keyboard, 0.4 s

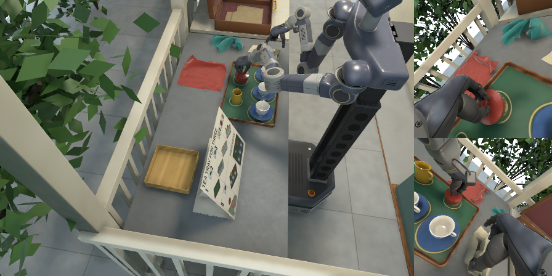R 406 1098 1449, 0 100 -1, -98 0 17, 62, tips 15 -6 124, 15 99 125, 6 44 74, -10 40 66, -21 39 60. L 210 1189 1319, 0 100 0, 87 0 -49, 9, tips 15 -31 124, 24 -54 125, 6 -56 125, -10 -43 56, -22 -42 51. Base. Camera 1270, 0 82 57, 100 0 0

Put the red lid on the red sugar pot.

R> x1 L> f1 z5 thumb 0 16 4 index 2 -9 2 middle 1 -12 4
